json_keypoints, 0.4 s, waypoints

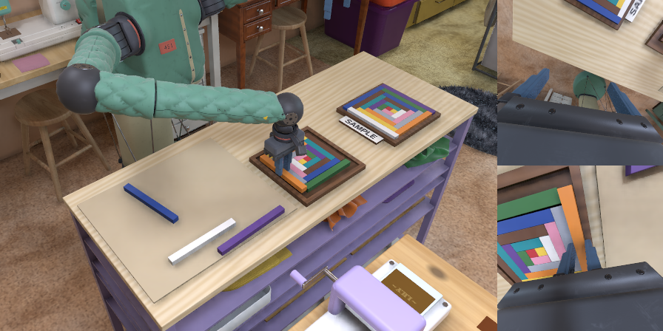R 807 -217 44, 0 0 -100, -18 -98 0, 19. L 629 303 290, 0 0 -100, 0 -100 0, 110. Camera 1384 -1063 983, -47 57 -67, 77 64 0
{"right": {"points": [807.5, -217.0, 163.6, 810.9, -197.2, 43.6, 803.7, -235.8, 43.5]}, "left": {"points": [629.4, 303.4, 410.4, 629.5, 238.2, 290.5, 629.4, 368.2, 290.2]}}

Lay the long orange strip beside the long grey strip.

{"right": {"points": [808.9, -217.5, 161.5, 812.0, -198.7, 41.5, 805.2, -235.3, 41.4]}, "left": {"points": [629.5, 303.6, 410.2, 629.6, 238.3, 290.4, 629.5, 368.3, 290.1]}}
